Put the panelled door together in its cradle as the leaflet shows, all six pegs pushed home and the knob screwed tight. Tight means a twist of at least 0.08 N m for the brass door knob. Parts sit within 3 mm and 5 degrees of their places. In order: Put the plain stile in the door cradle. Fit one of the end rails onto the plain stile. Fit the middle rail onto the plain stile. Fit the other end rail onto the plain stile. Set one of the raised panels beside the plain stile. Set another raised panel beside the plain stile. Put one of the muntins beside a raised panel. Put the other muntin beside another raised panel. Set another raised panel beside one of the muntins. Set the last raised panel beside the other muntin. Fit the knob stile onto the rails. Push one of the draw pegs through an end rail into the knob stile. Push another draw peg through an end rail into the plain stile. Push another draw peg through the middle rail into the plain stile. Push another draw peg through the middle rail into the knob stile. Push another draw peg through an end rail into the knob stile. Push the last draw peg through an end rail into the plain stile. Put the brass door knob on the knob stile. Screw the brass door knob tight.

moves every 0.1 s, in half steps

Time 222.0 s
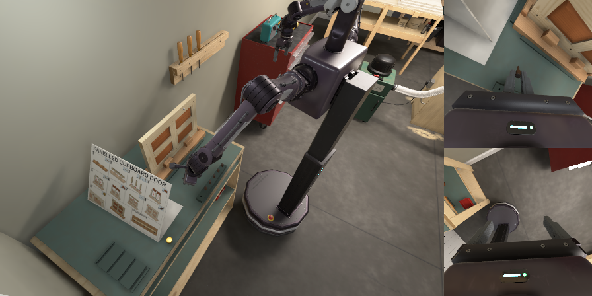C549 R602685598500600500570500571110e672591586 L467729397466589529509472596012e535605391

L464462517509512536500
L464462517509512536500
L464462517507512535500
L464462517507512537500
L464460517505510536500
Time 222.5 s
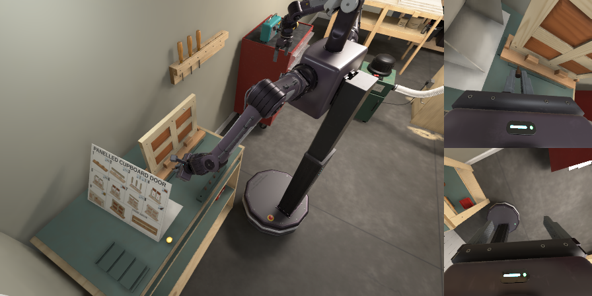C549 R602685598500600500570500571110e672591586 L456719402442571540529472591012e538607388

L464460517505508536500
L465460516505508536500
L467458516502508538500
L467458516502506538500
L467458516502504538500
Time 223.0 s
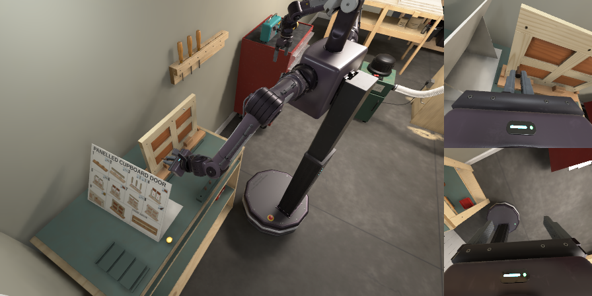C549 R602685598500600500570500571110e672591586 L446708407425546547544482588012e537613386

L467460516502504538500
L469460515502504538500
L472460513501502535500
L476466512501500529500
L485476509501500521500
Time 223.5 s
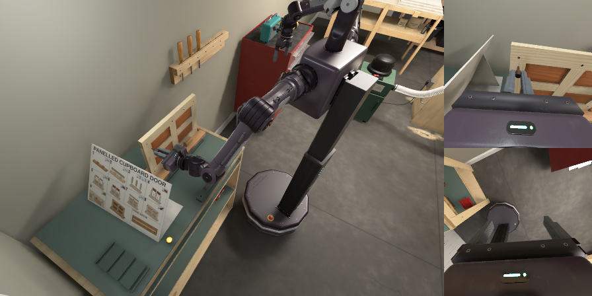C549 R602685598500600500570500571110e672591586 L437698411415519550550497586012e533622387

L495486505501500513500
L499492502
hold
hold
hold
hold
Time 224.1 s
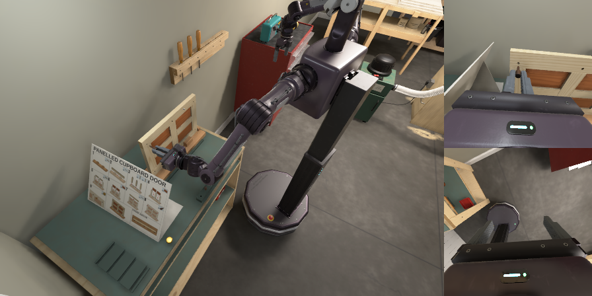C549 R602685598500600500570500571110e672591586 L436696411414514550550500586012e532623387

L497498503499500502508
L492496506
L490496508
L488496507
L488498507500500500508
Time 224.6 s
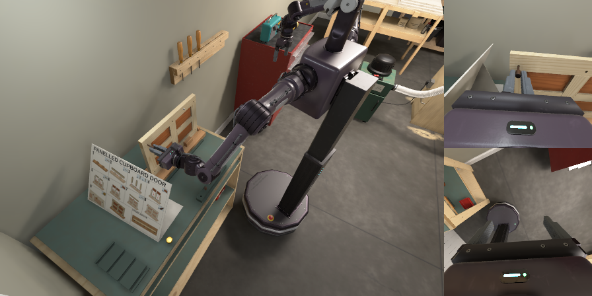C549 R602685598500600500570500571110e672591586 L432696413414513550550500586012e531624388

L489498510
L489498511
L487498511
L487498509
L488496507
